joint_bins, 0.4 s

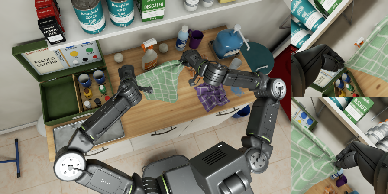R joints 97 44 -68 117 54 -80 59, 553 -104 1292, 40 9 -91, 89 19 40, 0, tips 12 31 105, 19 43 106, 1 44 107, -11 38 102, -23 40 92. L joints 133 47 -111 114 72 -61 66, 554 143 1292, 31 -4 -95, -94 14 -31, 0, tips 13 -35 104, 18 -44 106, 3 -34 103, -10 -38 102, -23 -40 92. Torso joints 805. Base. Camera 141 207 2077, 35 -12 -93, -29 -96 1

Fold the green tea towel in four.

128 128 129 128 128 128 128 0 128 128 128 128 128 128 128 128 128 128 128 128 128 128 128 127 128 129 128 128 127 128 1 128 128 128 128 128 128 128 128 128 128 128 128 128 128 128 138 128 128 128
